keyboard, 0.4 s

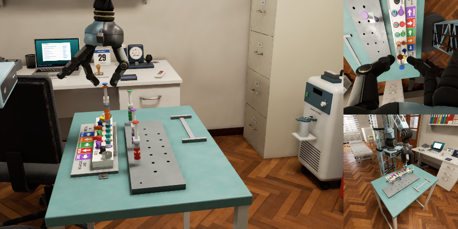R -210 260 1051, -7 100 -1, -100 -7 0, 31, tips 0 -28 176, 30 125 157, 0 26 178, -30 122 160. Camera 466, 0 34 94, 100 1 0

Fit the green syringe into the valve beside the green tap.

> d10 r11 w17 e29
